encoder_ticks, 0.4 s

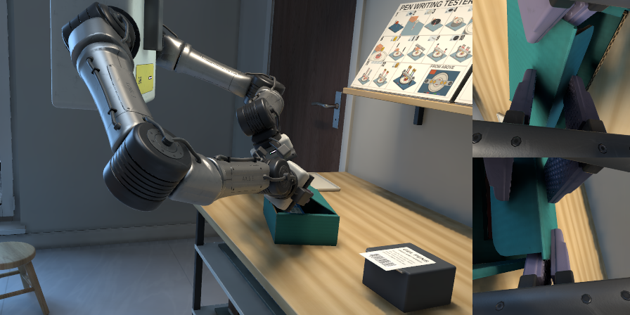R joints 38 54 -69 114 44 -14 -56, 484 -131 121, 53 76 -38, 52 7 85, 5. L joints 71 7 -97 105 41 -95 15, 450 -68 130, 49 5 -87, -87 -8 -49, 34. Torso joints 361. Base. Camera 336 -1218 422, -1 98 -21, 100 2 6
2483,2658,1259,3349,2550,1888,1406,5,2851,2126,950,3245,2513,970,2217,34,361,0,0,2048

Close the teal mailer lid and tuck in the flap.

2431,2649,1300,3342,2498,1918,1407,24,2846,2118,904,3265,2417,951,2264,32,361,0,0,2048
